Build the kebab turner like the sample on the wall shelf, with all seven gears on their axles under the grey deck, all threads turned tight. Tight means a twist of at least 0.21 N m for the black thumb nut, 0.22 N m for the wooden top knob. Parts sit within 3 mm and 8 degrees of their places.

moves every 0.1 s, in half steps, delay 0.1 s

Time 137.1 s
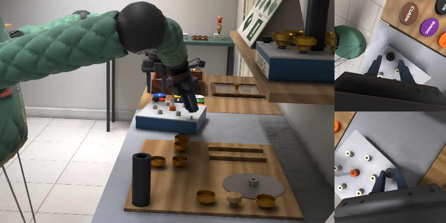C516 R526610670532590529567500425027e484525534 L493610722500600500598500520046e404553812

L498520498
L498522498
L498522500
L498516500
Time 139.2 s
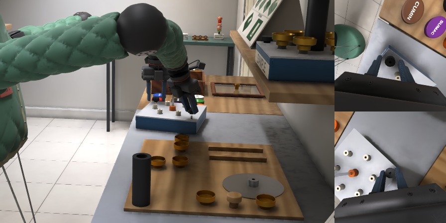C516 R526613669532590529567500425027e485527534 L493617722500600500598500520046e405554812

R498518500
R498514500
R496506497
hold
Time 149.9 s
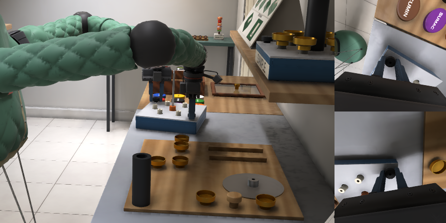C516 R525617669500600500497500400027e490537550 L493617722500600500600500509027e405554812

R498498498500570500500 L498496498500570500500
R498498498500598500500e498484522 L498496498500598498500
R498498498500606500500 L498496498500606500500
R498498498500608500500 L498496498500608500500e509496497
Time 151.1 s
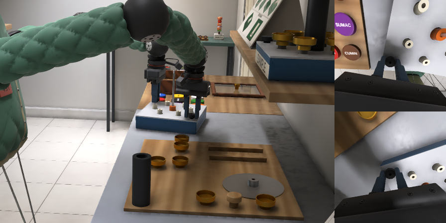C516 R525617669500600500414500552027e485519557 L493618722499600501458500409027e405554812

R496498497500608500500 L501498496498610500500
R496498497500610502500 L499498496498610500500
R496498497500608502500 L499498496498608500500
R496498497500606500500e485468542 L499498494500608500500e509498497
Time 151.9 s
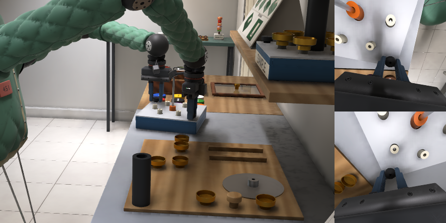C516 R525618669500600501552499585027e476500569 L493618723500600501410500543027e405555812

R496498499500606502500 L497498495500608500500e507496497
R496498497498608500500 L497498495500610500500
R496498497498608500500 L497498495500610502500
R498498498498580502500 L497498495500606502500
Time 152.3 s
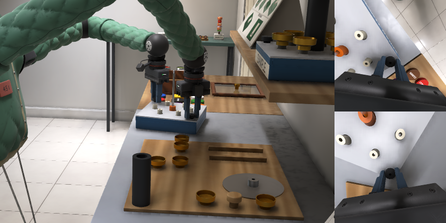C516 R525618669500600501597499524027e469491579 L493618722500600501466499594027e405555812

R498498498500538502500 L497498495500608500500e507498497
R498498498500510500500 L497498495500610500500
L497498495500610500500
L496498497500582500500
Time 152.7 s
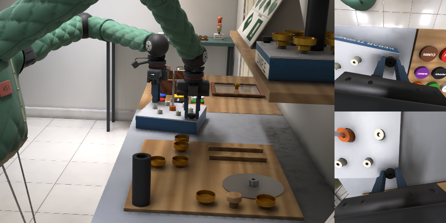C516 R525618669500600501600500498027e467489581 L493618722500600500542499591027e405555812

L496498497500540500500
hold
hold
R498498498500498500510 L496498497500500500510
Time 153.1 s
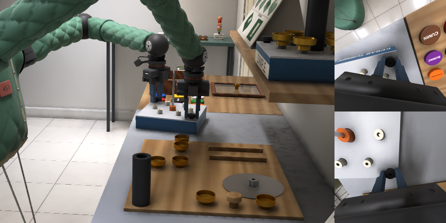C516 R525618669500600501600500497027e467489581 L493618722500600500565500576027e405556812

L496498497500500500509
hold
R498496500500500500500
R498496500500490500500 L498496498500488500500
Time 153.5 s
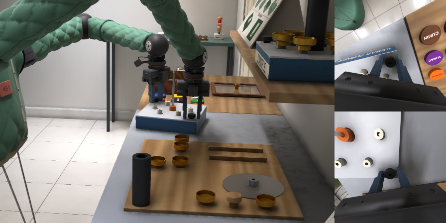C516 R525618669500600500600500498037e468489581 L493618722500600500566500576036e405556812

R496496499500452500500 L498496498500452500500e507490497
R496496497500414500500 L498496498500414500500
R499498496500396500500e541556460 L498496498500396500500
R500498498502392500500 L498496498500392500500
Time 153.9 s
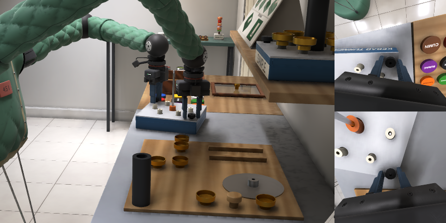C516 R525618669500600500592500539037e472495574 L493618722500600500528500596036e405555812

R498498500502394500500 L498496500500392500500
R496498497500392500500 L496498499500390500500
R496496497500390498500 L496498499500390500500e507496497
R496498499502392498500 L498496498502392500500
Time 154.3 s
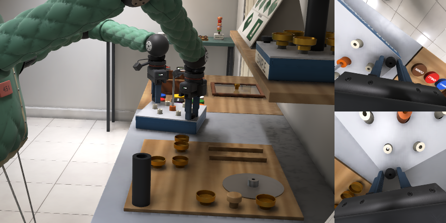C516 R525618669499600500538500592037e479505565 L493618722500600500453500588036e405555812

R498498498502392500500e528558480 L498494498502392500500
R498498498500392500500 L498498498500394500500
R498496500500392500500 L498498500500392500500e507496497
R496496499500392498500 L498496500500390500500
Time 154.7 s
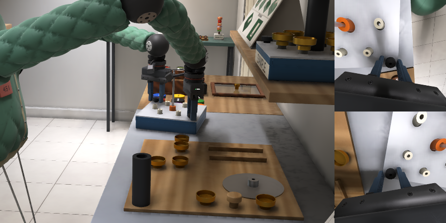C516 R525618669499600500461499592037e483514559 L493618722500600500404500529036e405555812

R496498497502392500500 L498494498500390500500
R498498498502392500500e519550493 L496496497500392500500
R500498498500392500500 L498498498502392500500
R498496500500392498500 L498498498502394500500e508496499
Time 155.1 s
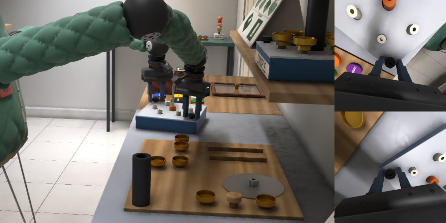C516 R525618669499600500407499538037e486522555 L493618722500600500412500452036e405555812

R496498497500392500500 L498498500500392500500
R496498497502392500500 L496496499500390500500e504496499
R498498498502394500500 L496496497500394500500
R498496498500392498500e510540500 L499496496500392498500
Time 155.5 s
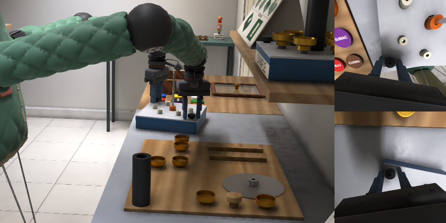C516 R525618669499600500408499461037e488530552 L493618722499600500472500404036e405554812

R498496500500394498500 L498498498500394500500e507496497
R496496499500392500500 L498496500500392500500
R498498498500392500500e509534506 L498494498500392500500
R498498498500392500500 L498498498500392500500
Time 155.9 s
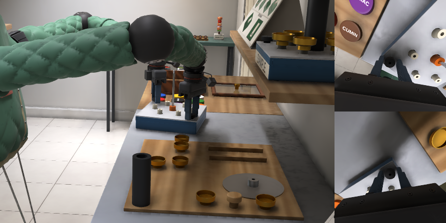C516 R525618669500600500463500407037e489535550 L493618722500600500548500412036e405554812

R498498500500394500500 L498498498500394500500
R498496500500392500500 L498496500500392500500e507496497
R498496498500390500500 L498494498502390500500
R498496498500400500500e505528505 L498494498502400498500
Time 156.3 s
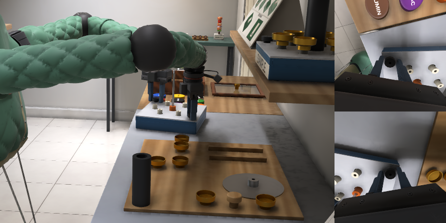C516 R525618669500600500539500408037e491541549 L493618722500600500596500471036e405554812

R498498498502440500500 L496498497500440498500
hold
L498498500500498500500
L498496498
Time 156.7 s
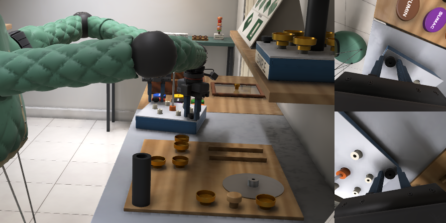C516 R525618669500600500569500428037e491542548 L493618722500600500600500508036e405554812

R498496498500500500477 L498496498500500500478
hold
hold
hold
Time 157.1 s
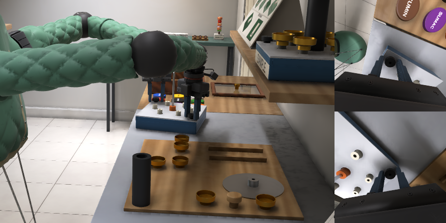C516 R525618669500600500569500428027e491542548 L493618722500600500600500508027e405554812

hold
hold
R498496498500510498500 L498496498500510500500
R498498498500548498500 L498496498500548500500
R498498498500586500500e499488516 L498496498500586500500
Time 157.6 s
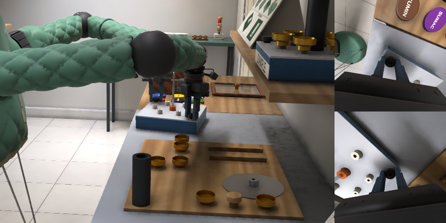C516 R525618669500600500565500424027e491542548 L493618722500600500600500501027e405554812

R498498498498604500500 L498498498500606500500
R498498498498608500500 L498498498500610500500e509494497
R498498498500608500500 L498498498500608500500
R498498498500608500500 L498498498500606500500
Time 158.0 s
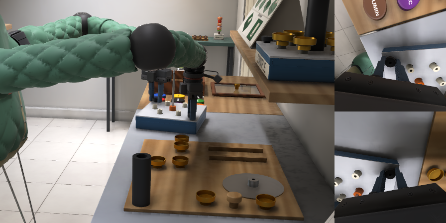C516 R525618669500600500495500400027e490537550 L493618722500600500574500432027e405554812

R498498498498608500500e498484524 L500498498500606500500
R498498498498608502500 L500498498500610500500
R496498497500608502500 L500498498500610500500e511496496
R496498497498608500500 L501498496500608500500
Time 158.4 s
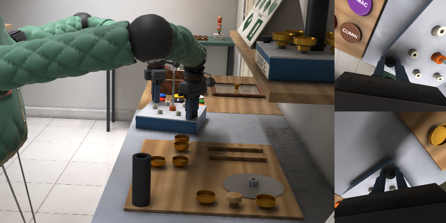C516 R525618669499600500427500432027e489532551 L493618722500600500506500400027e405555812

R496498497498610500500e494474525 L501498496500610500500
R496498497500610502500 L501498496500610500500e509496497
R496498497500608502500 L501498496500608500500
R496498497500610502500 L499498496500610500500
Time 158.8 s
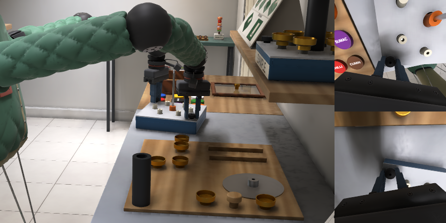C516 R525618669500600501400500505027e487525554 L493618722499600500433500426027e405554812

R496498497500606502500e493474531 L499498496500606500500
R496498497498606502500 L499498496500608500500e509498497
R496498497498608502500 L499498494500608500500
R496498497500610502500 L499498494500610500500
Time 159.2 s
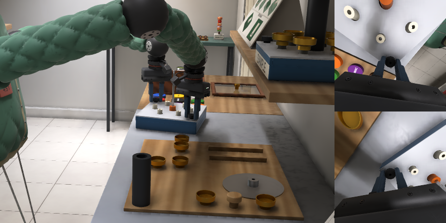C516 R525618669499600500432499573026e484516558 L493618723500600501400500495027e405555812

R496498497500608500500 L499498494500608502500e509496497
R496498497500606500500 L497498493500608502500
R496498497500606500500e485468542 L497498495498608502500
R496498497500610502500 L497498495498610502500
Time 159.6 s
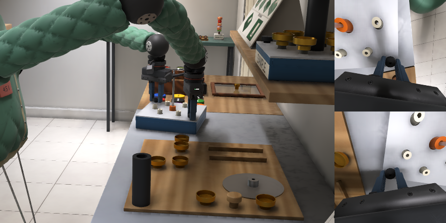C516 R525618669500600501504499600026e480507563 L493618722500600501426500567027e405555812

R496498497500608502500 L497498495500608500500
R498498498498608500500 L497498495500608500500e507498497
R498498498498608500500 L497498495500610500500
R498498498498608500500e476468561 L497498495500608500500
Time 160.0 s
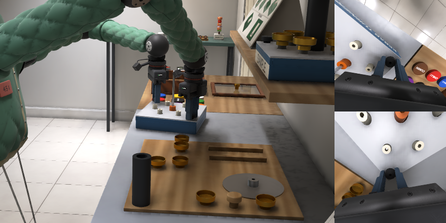C516 R525618669500600501574499568026e475498571 L493618722500600501495499600027e405555812

R498498498498608502500 L497498495500608500500
R498498498498598502500 L497498495500598500500
R498498498500558500500 L496498497500558500500
L496498497500522500500
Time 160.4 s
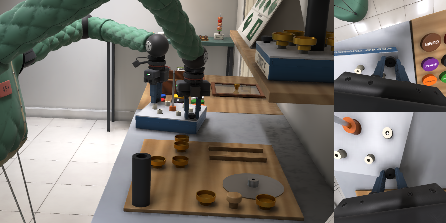C516 R525618669500600501600500503026e469491580 L493618722501600500562499578027e405555812

R498498498500504500500
hold
hold
R498498498500498500510 L496498497500500500510
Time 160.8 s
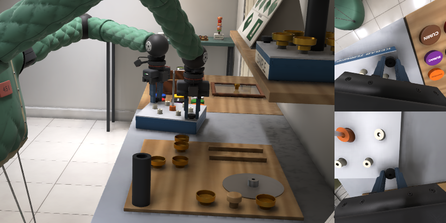C516 R525618669500600501600500498026e468490580 L493618722501600500565499576027e405555812

L496498497500500500509
hold
hold
R496496499500490500500 L498496498500488500500
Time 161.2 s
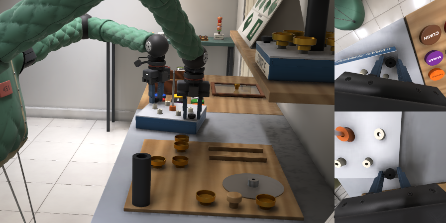C516 R525618669500600501600500499036e469490580 L493618722500600500566500575036e405556812

R496496499500452500500 L498496498500450500500
R498496498500414500500 L498496498500414500500e509492495
R500496498500394498500 L498498498500394500500
R498498498500392498500 L498496498500392500500
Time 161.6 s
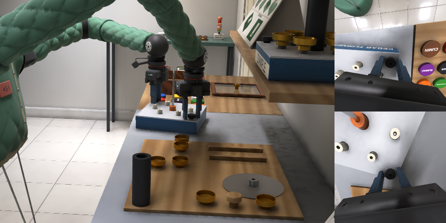C516 R525618669500600501587500549036e473497573 L493618722500600500519500598036e405555812

R496498497500394500500 L496496499500394500500
R496498499500392500500e535560471 L496496499500390500500e507496497
R498496500502394500500 L498496500500392500500
R496496499502392500500 L498496498500392500500
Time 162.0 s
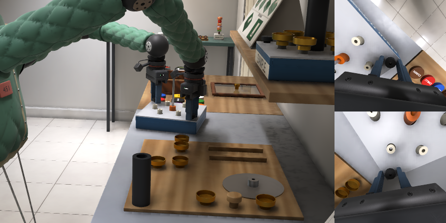C516 R525618670499600501528500596036e479506564 L493618722500600500444500583036e405555812

R499498496500390500500 L498498498502392500500e508500499
R498498498500390498500 L498498498502390500500
R498498498502392498500e522552487 L498496498500390500500e509494497
R496498497502392500500 L498496500500392500500
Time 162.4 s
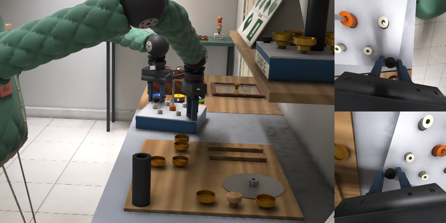C516 R525618669499600501452499588036e484515558 L493618722500600500402499520036e405555812

R496496499500390500500 L498494500500390500500
R498498498500390500500 L496498497500390500500e509496495
R498498498500390500500e517550497 L498498498500390500500
R498498498500392500500 L498496498500392500500
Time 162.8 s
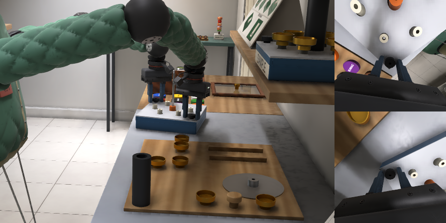C516 R525618669499600500404499528036e486524554 L493618722500600500417500445036e405554812

R498496500502392500500 L496496499500390500500
R498498500502392500500e512542500 L496498499502392500500
R498498498502390498500 L498496498502392500500
R496496497500394498500 L499496496500394500500
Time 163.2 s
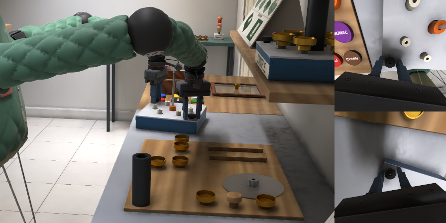C516 R525618669499600500413499451036e488530552 L493618722499600500481500402036e405554812

R498496498500392500500 L498496498500392500500e506498499
R498496500500392500500 L498498500500392500500
R498496500500392500500 L498496498500390498500
R496500497500392500500e507534505 L498498498500392498500e507496495
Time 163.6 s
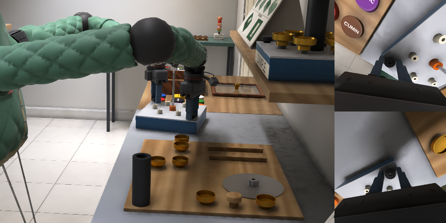C516 R525618669500600500472500404036e490537550 L493618722500600500556500417036e405555812

R498496498500390500500 L498496498500392500500
R498496498502392500500 L498494498500392500500
R498498500502392500500e507532505 L496496499500390500500e507498497
R498498500500402498500 L498496498500400500500
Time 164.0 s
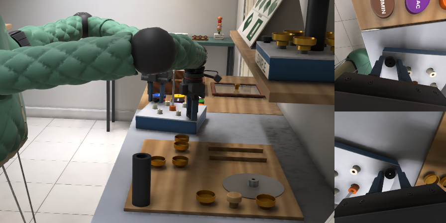C516 R525618669499600500549501413036e491542549 L493618722500600500598500481036e405554812

R498496498500440498500 L498496498500440500500
R496498497500476500500
hold
hold
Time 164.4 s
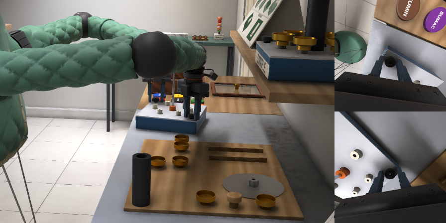C516 R525618669500600500570500429036e491543548 L493618722500600500600500507036e405554812

R498496498500502500478 L498496500500500500478
hold
hold
hold
R498496498500510500500 L498498498500510498500
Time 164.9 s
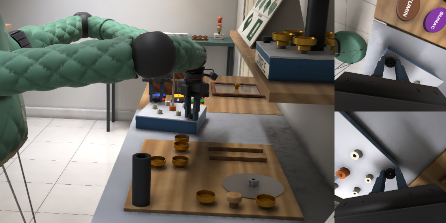C516 R525618669500600500570500428026e491543548 L493618722500600500600500508027e405554812

R498496498500548500500 L498498498500548498500
R498498498500586500500 L498498498500586500500e509496497
R498498498500604500500e499486518 L498498498500604500500
R498498498500606500500 L498498498500608500500
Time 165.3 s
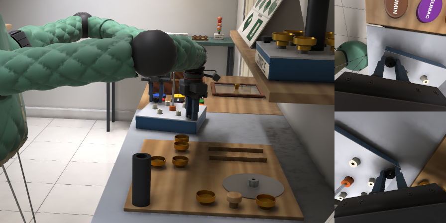C516 R525618669500600500535500406026e490540549 L493618722500600500594500467027e405554812

R498498498500610500500 L498498498500610500500
R498498498500608500500 L498498498500608500500
R498498498500606500500e497482520 L498498498500606500500e509496497
R498498498498606500500 L498498498500606500500
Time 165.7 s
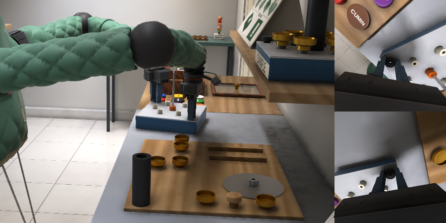C516 R525618669500600500458500409026e489535550 L493618722500600500543500410027e405554812

R498498498498608500500 L499498496500608500500
R498498498498608500500 L499498496500608500500e509496497
R498498498500610502500e496478524 L499498496500610500500
R496498497500608502500 L499498496500608500500
